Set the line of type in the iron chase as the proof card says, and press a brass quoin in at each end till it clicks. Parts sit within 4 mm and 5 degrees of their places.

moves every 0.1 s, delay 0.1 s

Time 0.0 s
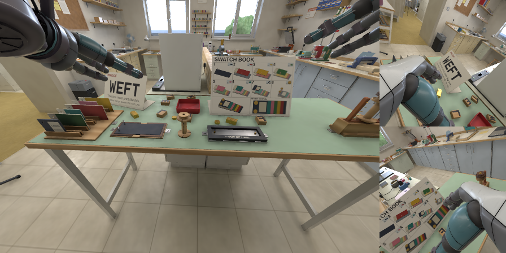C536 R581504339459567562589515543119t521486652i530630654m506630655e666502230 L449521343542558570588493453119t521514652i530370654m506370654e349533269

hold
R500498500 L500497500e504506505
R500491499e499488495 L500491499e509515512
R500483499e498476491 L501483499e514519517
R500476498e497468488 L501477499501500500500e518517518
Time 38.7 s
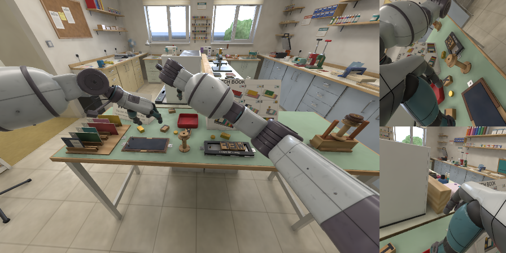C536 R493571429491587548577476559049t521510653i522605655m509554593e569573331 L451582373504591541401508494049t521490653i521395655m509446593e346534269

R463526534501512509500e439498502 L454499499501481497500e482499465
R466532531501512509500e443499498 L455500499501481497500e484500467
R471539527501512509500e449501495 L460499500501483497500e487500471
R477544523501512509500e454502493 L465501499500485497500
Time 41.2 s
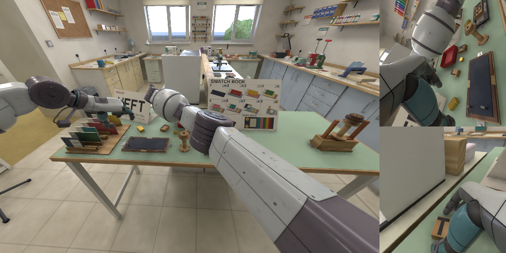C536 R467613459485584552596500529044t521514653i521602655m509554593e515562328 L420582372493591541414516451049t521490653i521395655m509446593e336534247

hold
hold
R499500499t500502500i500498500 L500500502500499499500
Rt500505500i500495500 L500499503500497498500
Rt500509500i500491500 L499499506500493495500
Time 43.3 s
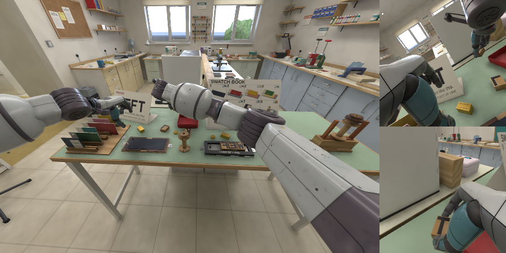C536 R479597438479586546586494551026t522525653i522590654m509554580e560563334 L418587390511593536489537408049t521490653i521395655m509446593e338543254

R532490453498485490500e561495490 L498510508497484491500
R533493453499485492500e562496486 L498510508496484490500
R534496453499484494500e563497482 L499511507496485490500
R536498454499484497500e566499476 L499511507495485490500
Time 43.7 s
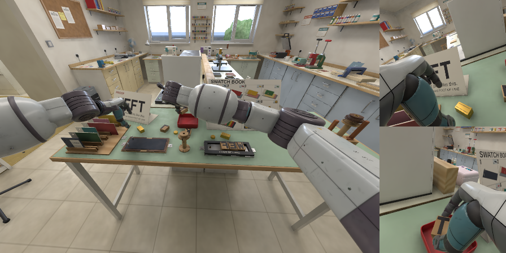C536 R492593419481589542572484567027t522525653i522590654m509556578e586561330 L418590393516593534515532406049t521490653i521395655m509446593e341546259

R537500454498483500500e569500470 L499512506495485491500
R537501455498483504500e570500464 L499511505495485491500
R537504455497482506500e569501458 L499513504495485491500
R536505457496482507500e569500452 L499512504494485490500
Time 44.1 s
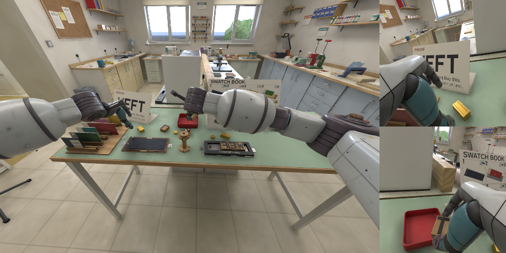C536 R505592401474589536555483581027t522525653i522590654m509556578e612561318 L418595396522592532538522410049t521490653i521395655m509446593e343549263

R536507458495481508500e566497447 L499512504494485490500
R536509460495482508500e562495444 L499511503494486491500
R536511460495482508500e557493441 L499511502494487493500
R534512462495483507500e550491442 L500508502495491495500
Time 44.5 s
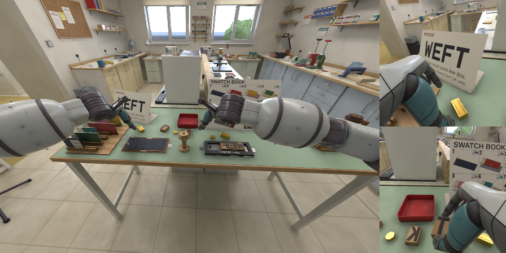C536 R519595383458587524535492593027t522525653i522590654m509556578e638561298 L417600397529591529558508419049t521490653i521395655m509446593e346552267

R531513465496484506500 L500505502497494497500
R526514471497486504500 L499503501498497498500
R520513477498489503500
R514510486498493502500
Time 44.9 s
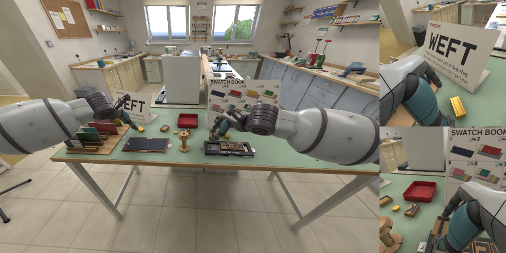C536 R530600368448585510515498599027t522525653i522590654m509556578e654558277 L418602398532591528565500424049t521490653i521395655m509446593e347553270

R509507491498495502500
R504503496
hold
R500500500500500500500
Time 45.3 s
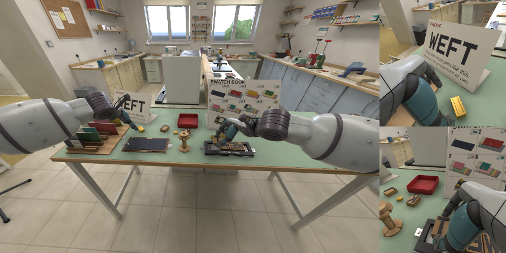C536 R534603364445584504507500600027t522525653i522590654m509556578e659556270 L417603398532591527566500424049t521490653i521395655m509446593e347553270

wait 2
R500501500
R500502500
R499503500
R499504500
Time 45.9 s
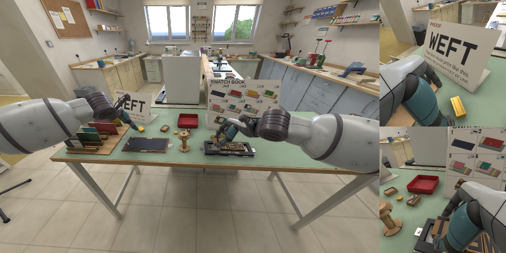C536 R534603364445584504507500600027t522525653i522590654m509556578e659556270 L417602398532591527566500424049t521490653i521395655m509446593e347552270

R499505501500499500500
R499506501
R499506500
R499507500
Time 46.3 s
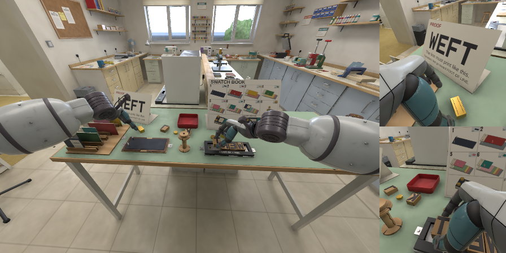C536 R534605364445584504507500600027t522525653i522590654m509556578e658557270 L418602398532591527566500424049t521490653i521395655m509446593e347552270

R500506500
R500506500
R500506500
R500506500
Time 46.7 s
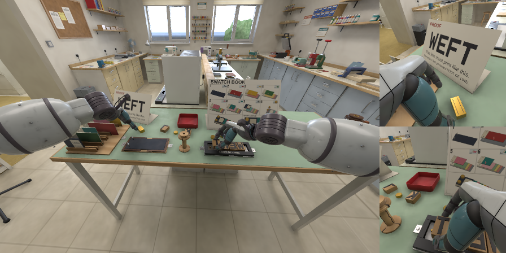C536 R534608364445584504507500600027t522525653i522590654m509556578e658558270 L418602398532591527566500424049t521490653i521395655m509446593e347552270

R500506500
R500505500
hold
R500502500
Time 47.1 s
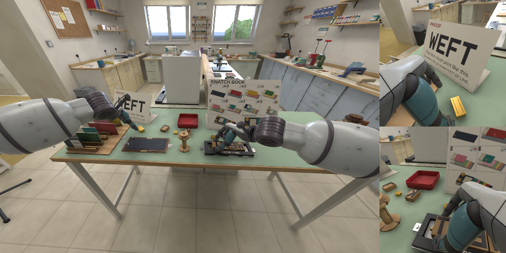C536 R534610364445584504507500600027t522525653i522589654m509556578e658559271 L418602398532591527566500424049t521490653i521395655m509446593e347552270

R500501500
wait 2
Rt500512498i501488498
R500502500t500503500i500497500
Rt500499500i500501500
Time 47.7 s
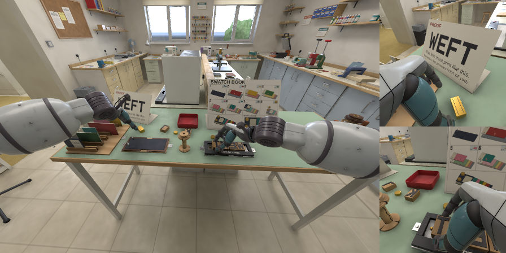C536 R534610364445584503507500600027t522525653i522590654m509556578e658559271 L418602398532591527566500424049t521490653i521395655m509446593e347552270

hold
Rt499499500
Rt499499500i500501500
Rt499496500i499503500
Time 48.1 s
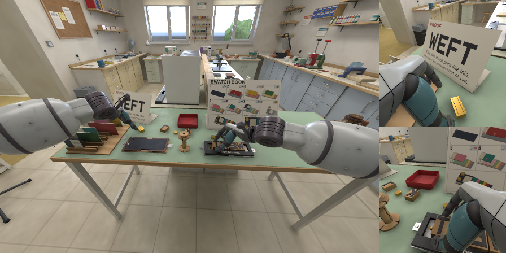C536 R534610364445584503507500600030t523524653i522592655m509556578e658559271 L418602398532591527566500424049t521490653i521395655m509446593e347553270

R499500500t499491500i500508500m500499505
R499497500t498486500i499513500m500499507
R500493500t498483500i500515500m500500507
R501487500501499499500t499491500i500507500m500500507
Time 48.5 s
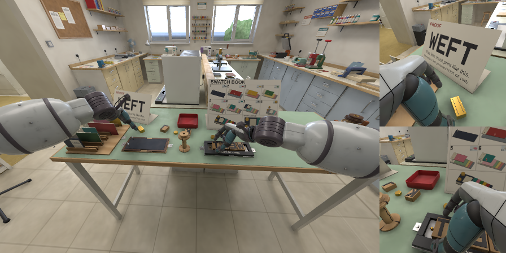C536 R534610364445584504507500600045t521514653i521602655m509555584e658559271 L418603398532591527566500424049t521490653i521395655m509446593e347552270

R501483500503498498500t500499500i500501500m500500507e501491500
R500480501505497496500i500498500m500499506
R500481502507495494500
R501484503510493492500t500502500
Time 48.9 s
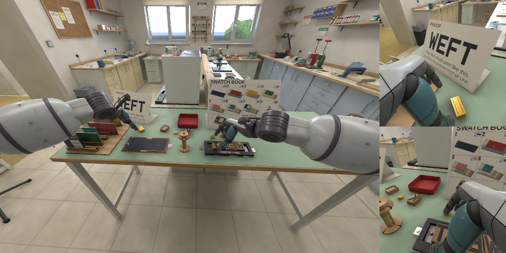C536 R534603364448586506503495600051t521509653i521606655m509555592e658556271 L417602398532591527566500424049t521490653i521395655m509446593e347552270

R503487504512491490500
R504488505512490489500
R504489507511490488500
R504491508511490488500
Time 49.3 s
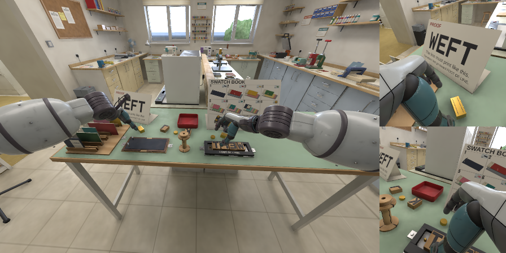C536 R536598366460590514489480597049t521510653i521606655m509554592e659554271 L417602398532591527566500424049t521490653i521395655m509446593e347552270

R505493508511489487500
R506495509510489487500
R506496510509489487500
R506498511508488487500
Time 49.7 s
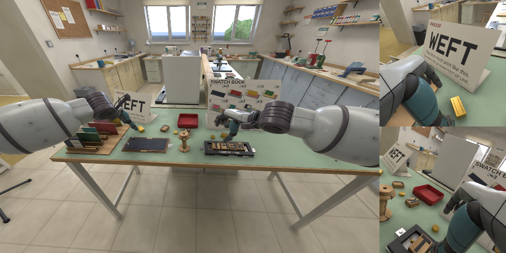C536 R538595370474594522470470591049t521510653i521606655m509554592e658553271 L418602398532591527566500424049t521490653i521395655m509446593e347552270

R507499511507488486500
R507500511506488486500e499492505
R507501511505488486500
R507502511505488486500
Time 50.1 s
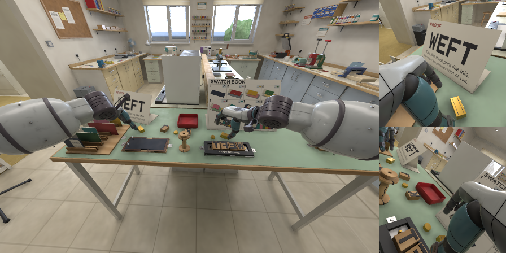C536 R542595375488595528449470581049t521511653i521606655m509554592e658551273 L418602398532591527566500424049t521490653i521395655m509446593e347552270

R506504511504488485500
R507506511503488485500
R506506511502488485500
R506507510501488485500
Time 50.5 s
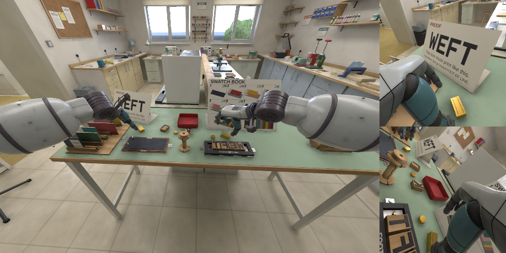C536 R545597379502595532431479569049t521511653i521606655m509554592e656549277 L418602398532591527566500424049t521490653i521395655m509446593e347552270

R505508509500488485500
R504509508500489486500
R503508507499491488500
R502506505499493491500
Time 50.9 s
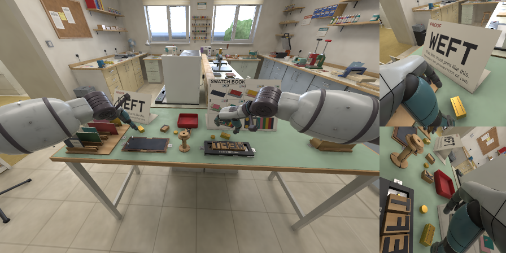C536 R548600383516593534418493556049t521511653i521606655m509554592e653547282 L418602398532591527566500424049t521490653i521395655m509446593e347552270

R502504503499496494500
hold
hold
R500500500500500500500
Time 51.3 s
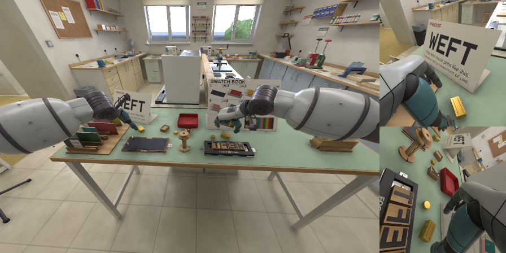C536 R549601384521592534415500552049t521511653i521606655m509554592e651547285 L418602398532591527566500424049t521490653i521395655m509446593e347552270

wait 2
R500503501t500504500i500497500e499497501
R501507502t500506500i500495500
R501512503
R502517504t500504500i500495500
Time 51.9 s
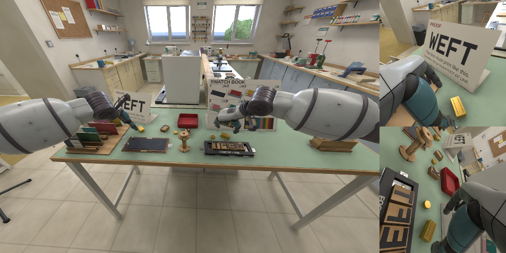C536 R549602384521592534415500552045t521513653i521603655m509554592e651547285 L418602398532591527566500424049t521490653i521395655m509446593e347552270

R502519504i500497500
R502519504t501509500i501491500m500500498
R501516503500499500500t500501500i500499500m500500501
R500513502
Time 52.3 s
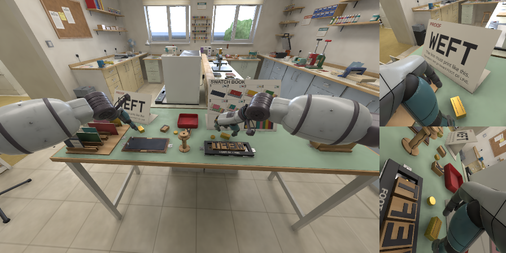C536 R549610386521592534415500552037t521518653i521597655m509555592e650549285 L417603398532591527566500424049t521490653i521395655m509446593e347552270

R500509501
R500505500
R500502500
hold
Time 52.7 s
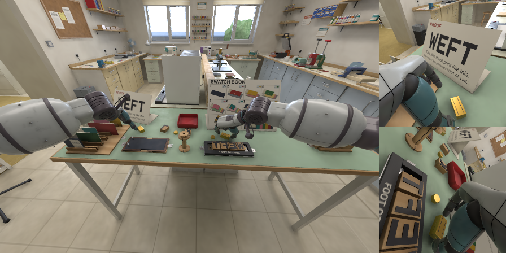C536 R550614386520592534414500551037t521518653i521598655m509554593e650551286 L418602398532591527566500424049t521490653i521395655m509446593e347552270

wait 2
Rt500503500i500496500
Rt500506500i500493500
Rt501510500i501490500
Rt501510500i501495500
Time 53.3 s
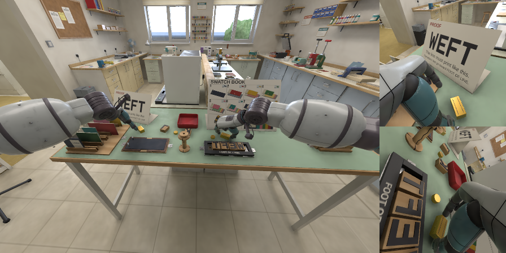C536 R550614386520592534414500551033t521521653i521594655m509554593e650551286 L418602398532591527566500424049t521490653i521395655m509446593e347552270

Rt500498500i500499500
Rt501504499i501492498m500500498
Rt501511498i502485497m500499496
Rt501518497i502481496
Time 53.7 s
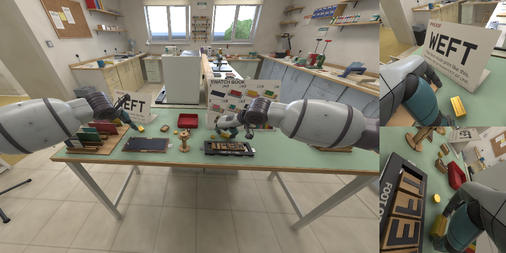C536 R550614386520592534414500551029t521523653i522591655m509555593e650551286 L418602398532591527566500424049t521490653i521395655m509446593e347552270

R500498500t501518497i502483497m500500496
R500495500t501519497i502482497m500500496
R501489500500502500500m500500496
R503484500500504500500m500500496
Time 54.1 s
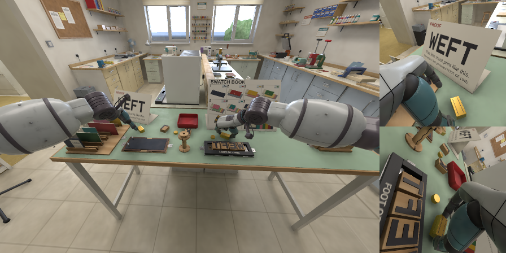C536 R550613386520592534414500551027t521524653i522589654m509554588e650551286 L417603398532591527566500424049t521490653i521395655m509446593e347552270

R505479499500508500500i503482496m500500496e502490499
R507477498500512500500
R510477497500515500500m500500496
R513479496500517500500
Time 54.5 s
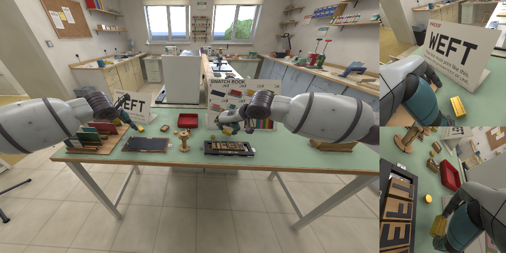C536 R552605386524592532420500560027t521524653i522589655m509554583e650547285 L418602397532591527566500424049t521490653i521395655m509446593e347552269

R516483494500519500500
R517486492500519500500m500502498
R518489489500519500500
R517493486499519500500
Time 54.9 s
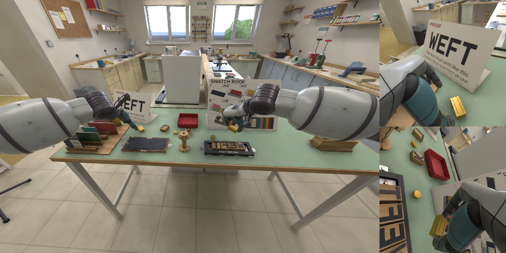C536 R558598383530592525437500578027t521524653i523589655m509555580e652546283 L418602397532591527566500424049t521490653i521395655m509446593e347552269

R516496484499520499500
R515499483500519499500e501497498
R514503482500519499500e500497499
R512506481500519500500
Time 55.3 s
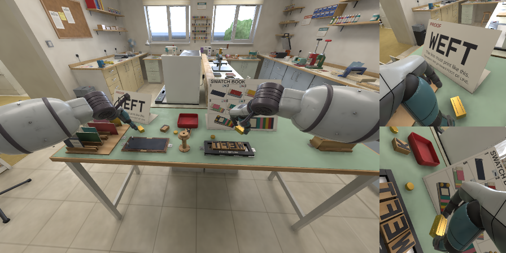C536 R565596377535592516460500592028t521524653i523589655m509556578e653546282 L417602398532591527566500424049t521490653i521395655m509446593e347552269

R510509479499519500500
R508510479499519499500
R506511480499518499500
R504511483499516499500
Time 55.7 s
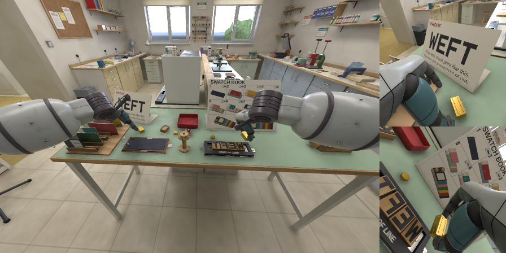C536 R569600369538592506486500599028t521524653i523589655m509556578e653547282 L417603398532591527566500424049t521490653i521395655m509446593e347553270

R502509486499513499500
R501507490500509499500
R500504494500505499500
R500502498t502519496i502482496
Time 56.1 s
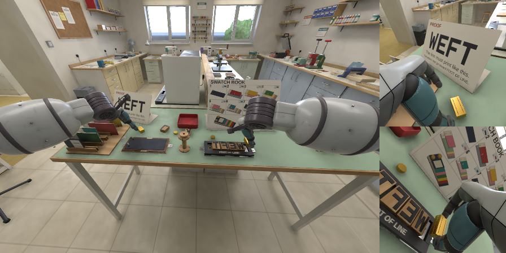C536 R571603362539592499504500600028t521524653i523589655m509556578e651549284 L417603398532591527566500424049t521490653i521395655m509446593e347553270

hold
hold
hold
hold
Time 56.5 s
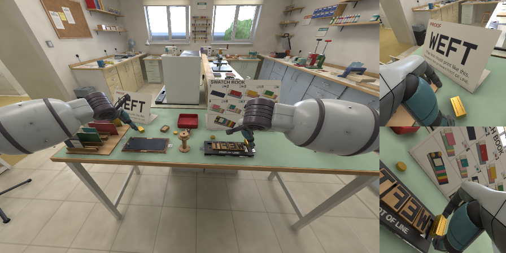C536 R571604362539592498506500600028t521524653i522589655m509556578e651549284 L418603398532591527566500424049t521490653i521395655m509446593e347553270

R500501499
R500503499
R500505498
R500506499
R499506499
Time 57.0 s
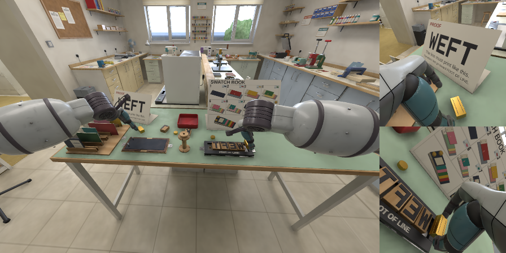C536 R571605361540592498506500600028t521524653i522589655m509556578e651550284 L418603398532591527566500424049t521490653i521395655m509446593e347553270

R498505500e499498502
R496503500
R495502501
R495502500
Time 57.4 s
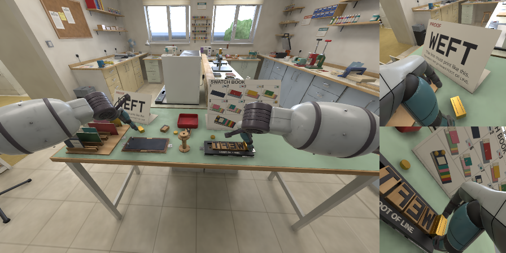C536 R570607361540592498506500600028t521524653i522589655m509556578e651549285 L418603398532591527566500424049t521490653i521395655m509446593e347553270

R496503500
R496503500
R497504500
R499504500
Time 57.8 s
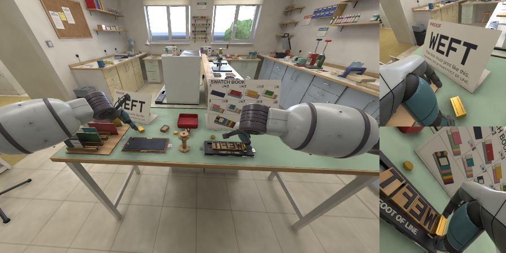C536 R568608361540592498506500600028t521524653i522589655m509556578e650550286 L417603398532591527566500424049t521490653i521395655m509446593e347553270

R500504500
R500503500
R500503500
R500500500
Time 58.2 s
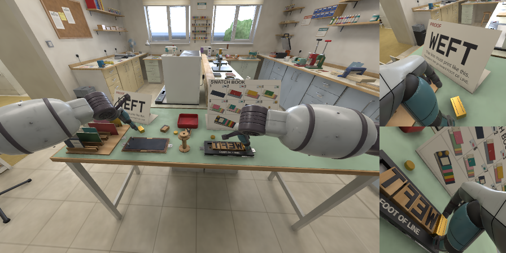C536 R568609362540592498506500600027t521525653i522589655m509556578e649551286 L418603398532591527566500424049t521490653i521395655m509446593e347553270

hold
hold
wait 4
R500499500
R500498500501500499500
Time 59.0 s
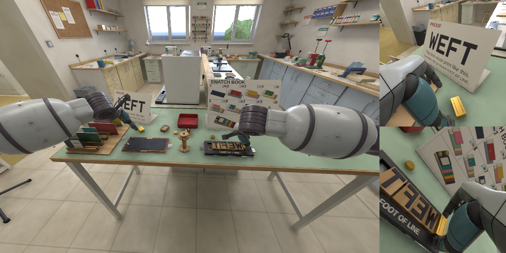C536 R568609361540592498506500600027t521525653i522589655m509556578e649551286 L418603398532591527566500424049t521490653i521395655m509446593e347553270

R501498500502500499500
R501498500502500499500
R501500500
R500502500
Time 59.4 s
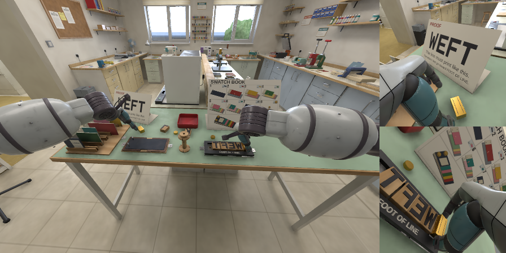C536 R568609362541591499506498600027t521525653i522589655m509556578e650551286 L418603398532591527566500424049t521490653i521395655m509446593e347553270

R500503501
R500503501
hold
hold
